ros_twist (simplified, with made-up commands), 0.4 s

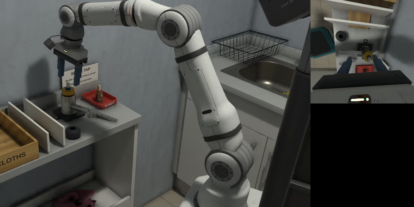R 656 -75 168, 13 -2 -99, 98 -17 13, 64. Camera -69 909 724, 33 -82 -47, -91 -41 7

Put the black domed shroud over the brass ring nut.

twist: {linear: {x: -0.058, y: 0.064, z: -0.038}, angular: {x: -0.29, y: -0.23, z: 1.29}}
gripper: {position: 0.064}
